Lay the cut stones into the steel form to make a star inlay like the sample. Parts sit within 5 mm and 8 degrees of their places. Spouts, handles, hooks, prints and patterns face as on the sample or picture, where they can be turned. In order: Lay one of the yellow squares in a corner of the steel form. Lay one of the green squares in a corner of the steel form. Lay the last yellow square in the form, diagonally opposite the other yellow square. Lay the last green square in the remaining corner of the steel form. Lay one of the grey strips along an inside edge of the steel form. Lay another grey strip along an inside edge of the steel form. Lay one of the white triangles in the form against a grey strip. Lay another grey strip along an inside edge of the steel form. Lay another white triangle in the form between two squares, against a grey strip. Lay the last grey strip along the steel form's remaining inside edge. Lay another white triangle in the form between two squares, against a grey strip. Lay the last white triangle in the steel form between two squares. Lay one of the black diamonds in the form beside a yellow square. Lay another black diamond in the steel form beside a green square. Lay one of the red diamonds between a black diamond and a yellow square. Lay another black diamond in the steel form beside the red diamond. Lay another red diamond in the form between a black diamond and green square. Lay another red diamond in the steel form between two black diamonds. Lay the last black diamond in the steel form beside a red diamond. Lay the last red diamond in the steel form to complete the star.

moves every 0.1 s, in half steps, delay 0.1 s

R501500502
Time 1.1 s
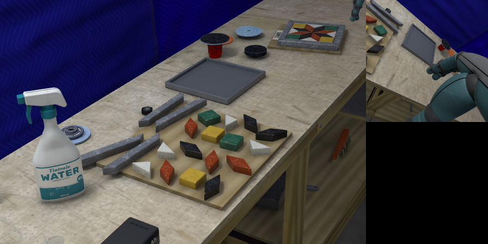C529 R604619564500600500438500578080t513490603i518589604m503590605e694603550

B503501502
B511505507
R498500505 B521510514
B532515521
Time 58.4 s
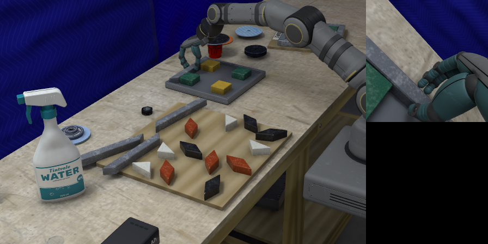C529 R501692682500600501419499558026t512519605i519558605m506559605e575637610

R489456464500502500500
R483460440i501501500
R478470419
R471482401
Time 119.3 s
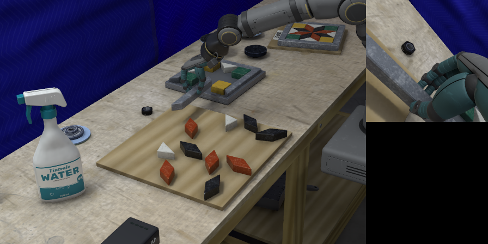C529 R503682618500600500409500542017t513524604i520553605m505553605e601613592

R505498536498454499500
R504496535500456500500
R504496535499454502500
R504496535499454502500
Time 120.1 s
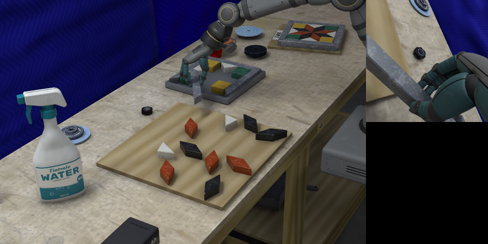C529 R504682630500600500401500489017t513524604i520553605m505553605e600614611

R505498536500456500500
R505498536500456500500
R505498536500456500500
R504498535500454500500
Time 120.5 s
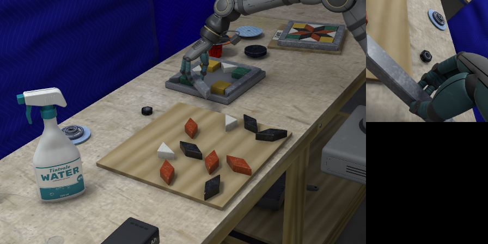C529 R505682636500600500408500460017t513524604i520553605m505553605e596619619

R504498535500454500500
R504504535500456500500
R505508534500456500500t502523492m500488494
R504514531500460500500
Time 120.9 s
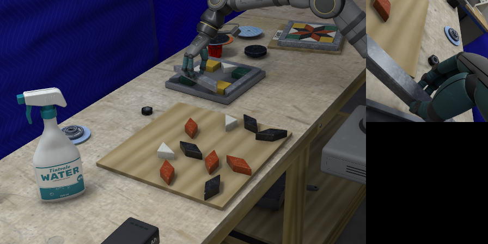C529 R505683643500600500424500435017t513524604i520553605m505553605e591627627

R504514528500466500500
R502512521499474502500
R504508515500480500500
R503504510500488500500
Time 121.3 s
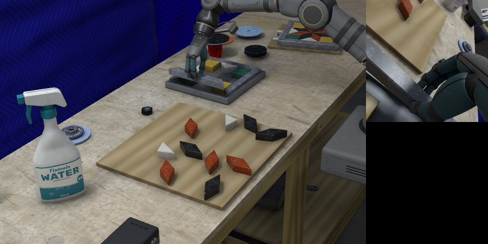C529 R505685648500600500439500421017t512524605i520553605m506553605e586637632

hold
hold
R501498498
hold
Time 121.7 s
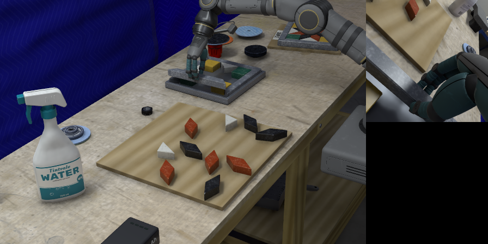C529 R506686648500600500442500419017t512523605i520553605m506553605e586638632

hold
R500506500500502500500
R501514498497504500500
R501516498497504500500
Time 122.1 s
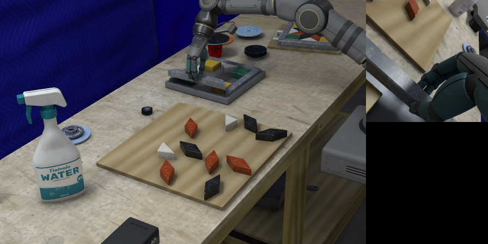C529 R506687648500600500441500419017t512523605i520553605m506553605e586638632

R502512501
R502510504t503524491i499489496
R504510505
R504512505
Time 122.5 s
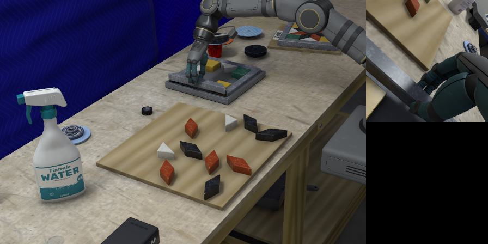C529 R506690648500600499440499420016t513523605i520553605m506553605e586638632

R503512502
R502512501
R503508500
R502504501
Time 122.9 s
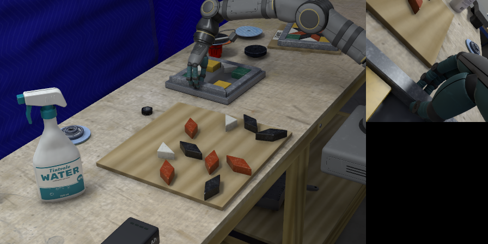C529 R506693649500600499440499420016t513523605i521552605m506553605e586638633

hold
R500498500
hold
hold
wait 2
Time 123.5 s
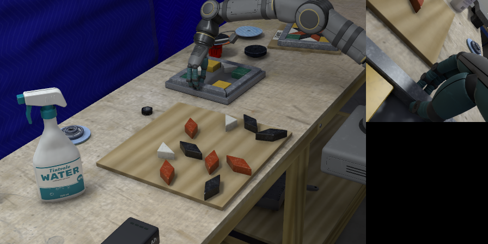C529 R506693648500600499440499420016t513523605i521552605m506553605e586638633

hold
R501498498t504524491
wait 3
R500500500t501512497i499495499m499494498
Rt499500500i500500501m500499500
R502502501t500499500i500501500m500501500
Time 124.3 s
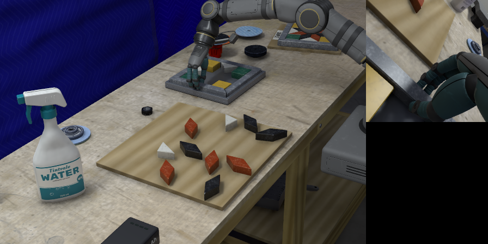C529 R506694648500600499440499420017t514523605i521553606m506553605e586638633

Rt500499500i500501500m500502500
R502498501t500499499i500502499m500502499
R502494501t500498499i500503499m500503499
R501482498t500493499i500509499m500507500
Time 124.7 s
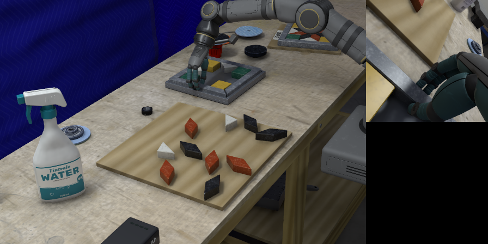C529 R506694648500600499440499420023t513520604i521555605m506556604e586638633

R500472497500502500500t500495500i499508500
R498462483500504500500m499505500
R492458467500506500500m499502500
R487460440500508500500
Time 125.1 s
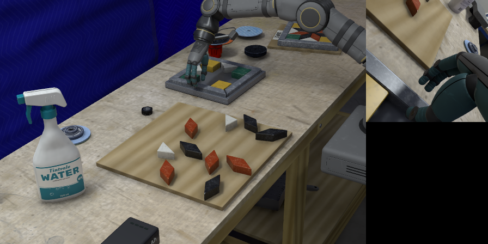C529 R506688646500600499439499421035t513515604i520563605m506562605e587635631

R480468420500510500500t500501500m500501501
R476482402500512500500e506458445
R471492391500516500500
R469496387500516500500
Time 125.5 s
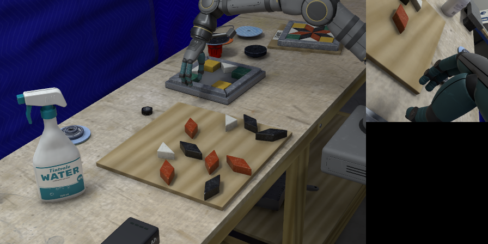C529 R502684631500600499434499425035t513516604i520563605m506563605e588627621

R471498386500516500500
R471498386500516500500
R471500386500516500500
R471498386500516500500
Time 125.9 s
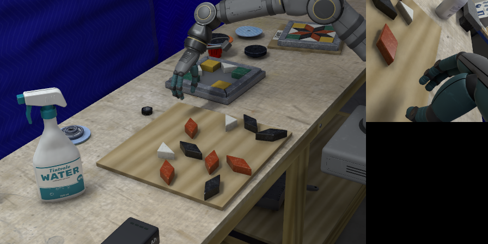C529 R496683609500600500426500433035t513516604i520563605m506563606e588624612

R472500387500516500500
R471498386499516502500
R471500386500516503500
R471502386502516501500
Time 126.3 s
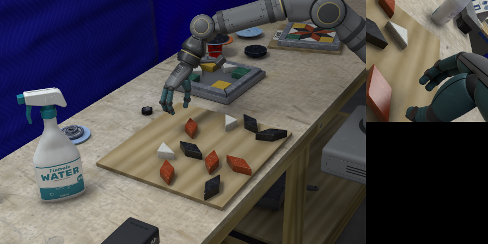C529 R490683588500600500419500441035t513516604i520563605m506563606e586624602

R471504388500516500500
R474510398500514500500
R477510413499512502500
R483510432499510502500
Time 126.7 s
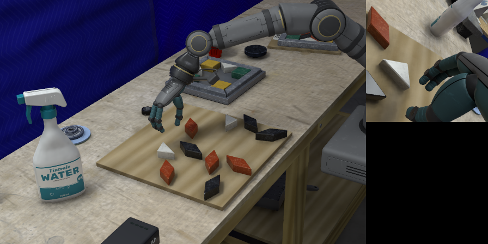C529 R485685567501600500414501449035t513516604i520563605m506563606e583630592

R487506450499508502500
R493504472
hold
hold
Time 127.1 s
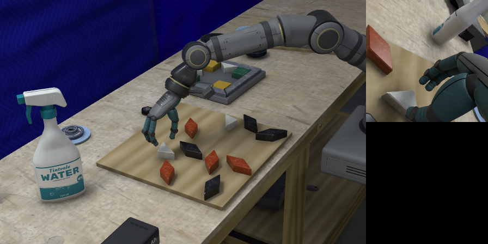C529 R483686558500600500412500453035t513516604i520563605m506563606e581633588

hold
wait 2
R499498504
hold
hold
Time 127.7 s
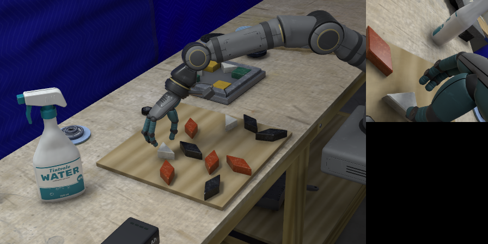C529 R482686559500600500412500453035t513516604i520563605m506563606e581633588

hold
R502512501
R502526501
R502534501
R502530501
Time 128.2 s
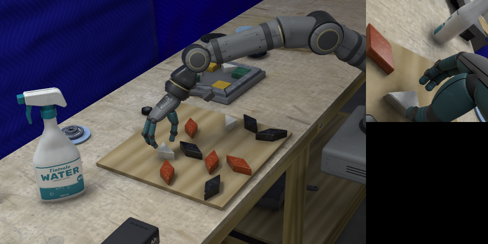C529 R482689559500600500412500453035t513516604i520563605m506563606e581633588

R502522501
R502514501
R500506503
R500502503
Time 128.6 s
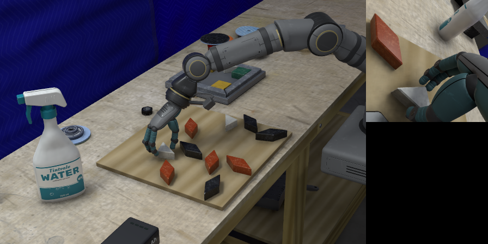C529 R483694558500600500412500453035t513516604i520563605m506563606e580634588

hold
hold
Rt500502500i500498500m500497500
Rt500505500i500495500m500494500
hold
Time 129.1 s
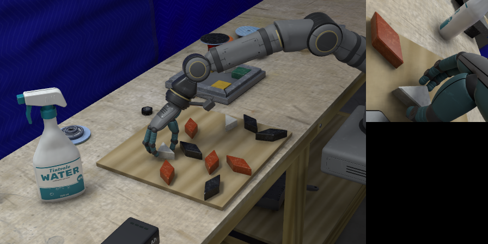C529 R482694559500600500412500453030t513518604i520561605m506561606e580634588

Rt499504500i500495500m500494500
Rt499504500i500495500m500494500
Rt500499500i500495500m500499499
Rt501505499i500499500m500498499
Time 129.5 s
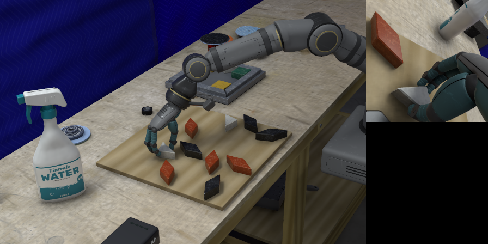C529 R482694559500600500412500453025t513519605i520556606m506556606e580634588

Rt501511498i499498499m499496498
Rt501514497i499497499m499495498
Rt501509498
R502498501t501509498i500494499m500494498
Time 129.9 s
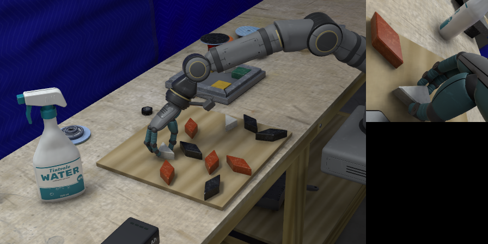C529 R482694559500600500412500453022t513521604i520557605m505556605e580634588

R502488501t500509498
R502478501
R500468503
R502462504500502500500
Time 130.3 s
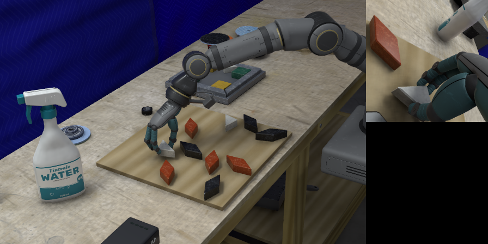C529 R483690559500600500412500453022t513521604i521556606m505556605e581633588

R508460519500506500500
R518462536500512500500
R529470564500518500500
R539478584500524500500e548442513
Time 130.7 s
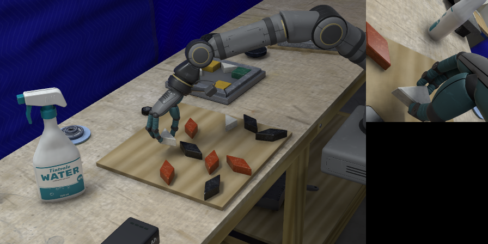C529 R486684567500600500408500461022t513521604i521556606m505556605e585627590

R549486602500530500500
R553492612501534498500t501511497i498495498
R554496618500536497500t501513497i498494498m500494498
R556500619500538497500t501514496i499493498m500493498
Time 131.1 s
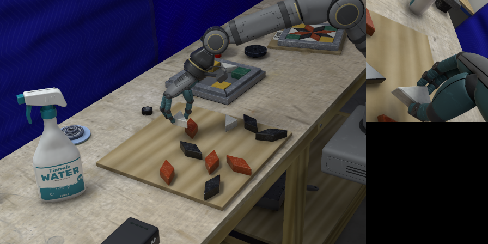C529 R495683584500600500402500479022t513521604i520556605m505556605e596616593

R556500619500538500500
R556498619500536500500
R556498619500536500500
R556498619501536498500
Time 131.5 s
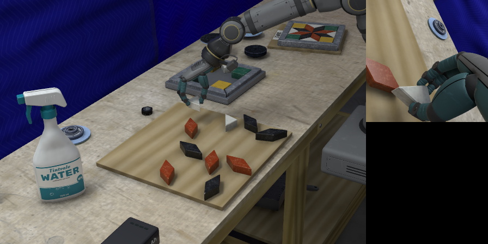C529 R506683609500600499400500506022t513522604i521556605m505556605e605610598

R556500619501538498500
R554498618501538498500
R554500618500536500500
R554502618500536500500
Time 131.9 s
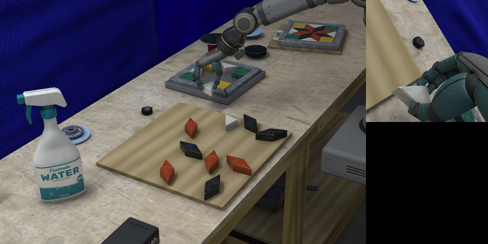C529 R515683628500600500404500527022t513522604i521556605m505556605e611608601

R556506619500536500500
R554510618501536498500
R550516607501534498500
R543518592501528498500
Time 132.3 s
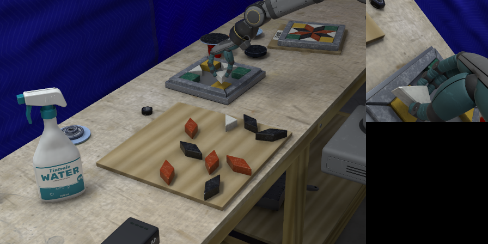C529 R525684650500600500412500548022t513522604i521556605m505556605e612607604

R533518572500522500500
R525514554500516500500
R513508530500510500500
R506502512
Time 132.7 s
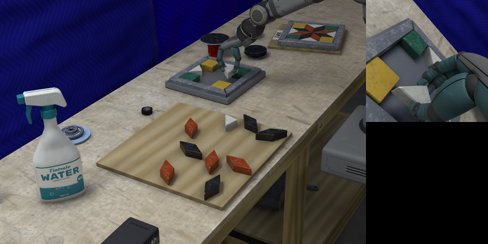C529 R530687660500600499419500558022t513522604i521556605m505556605e611608606

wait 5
R500500500
hold
hold
R499500502
hold
hold
R500504500502500501500
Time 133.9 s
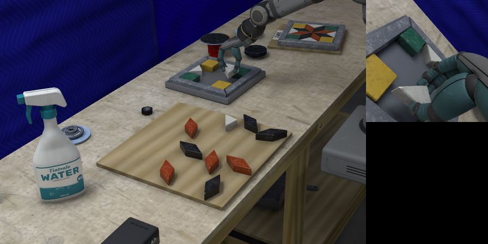C529 R530687661500600500419500558022t513522604i521556605m505556605e611608605

R501510498
R501518498
R500524500e486506495
R500526503
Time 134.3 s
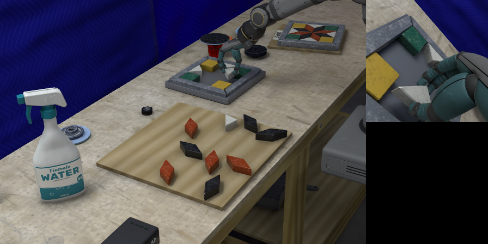C529 R530690660499600500419499558022t513522604i521556605m505556605e610608605

R500522503
R502516501
R500510500
hold
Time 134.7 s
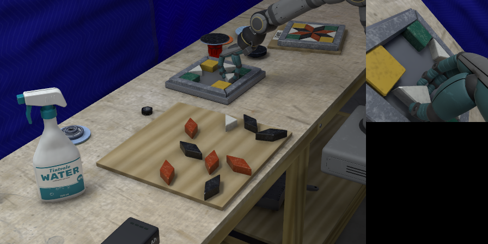C529 R531694660500600500419499558022t513522604i521556605m505556605e608609605

hold
hold
R500500503t501510498i498494499m500495499
R500502503t500503500i499498500m500498500
Rt500499500i500501500m500501500
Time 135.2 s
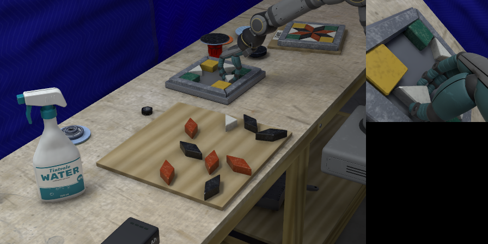C529 R530694660500600500419499558023t513521605i520557606m505556606e608609605

R500502500t500499500
R500500500498500496500t500499500i501502500m500502500
R499498502494500491500t500498500i500502500m500503500
R496496505488500483500i500503500
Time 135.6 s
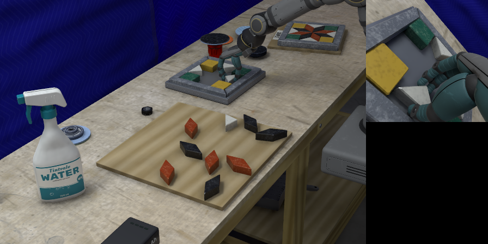C529 R530694660502600499419502558027t513519605i521559606m505558606e607610605

R495496506481500476500i500502500m500502500
R495494506477500470500m500502500
R495494504478500469500
R503494500486500479500m500501499
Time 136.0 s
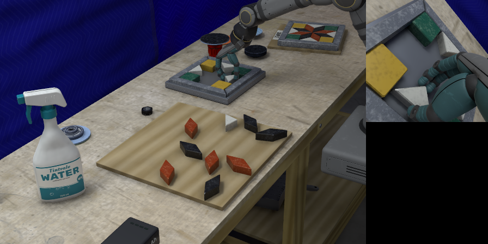C529 R530693661519597486421524557030t513518605i521561606m505561606e600614608

R513498492i499500500
R521498488
R522498487500500500500
R518500489
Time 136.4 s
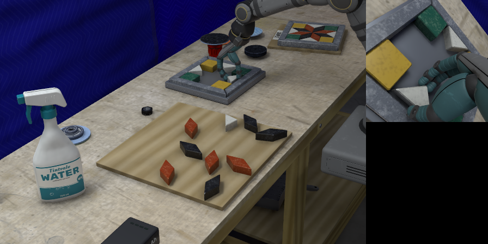C529 R533693659523596484422528556031t513518605i520561606m505561605e601613607

R514500491
hold
Rm500499500
Rm500498500
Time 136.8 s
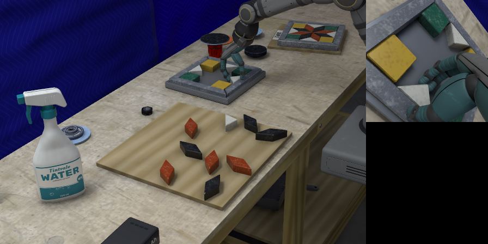C529 R535693658523596484422528556032t513518605i520562605m505563606e603612607

Rm500497500
Ri500498499
R502500501m500496500
R498500503i500497499
R494500505
R494500505m500496499
Ri500499500
R503500500i500501501m500500499
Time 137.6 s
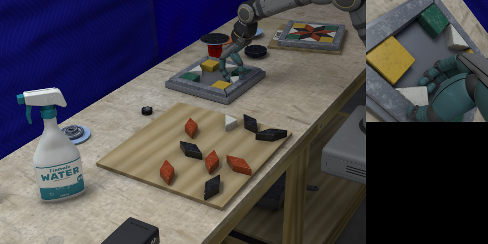C529 R534693658523596484422528556029t513518605i520559605m505559605e601613607

R506500495m500502500
R508498493
hold
hold
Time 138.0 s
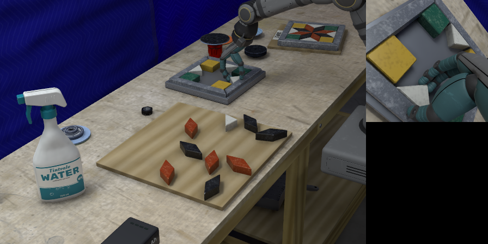C529 R534693657523596484422528556032t513518605i520562606m505562605e603612607

R503500500i500498499
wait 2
Ri499497500
Rt500497500i499501500m501501500
R498500503t500496500i499502500m501502500
R494498505m501502500
R494488505m500502500
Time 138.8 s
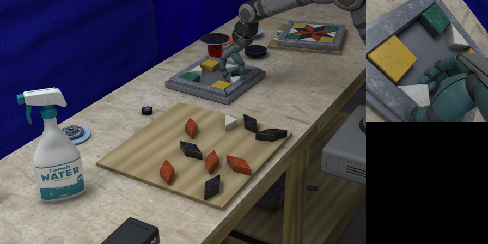C529 R534693658523596484422528556037t513515605i520564605m506564605e602612607

R496474502i500501500
R489464492502496501500
R476460475502490504500
R464464451504484508500
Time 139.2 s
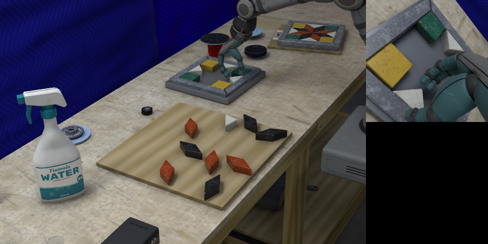C529 R532687656523596485421527554038t513514605i520565605m506565605e603612606

R460470430506480509500
R461482408506476512500
R465492394506474512500
R472498387505472514500
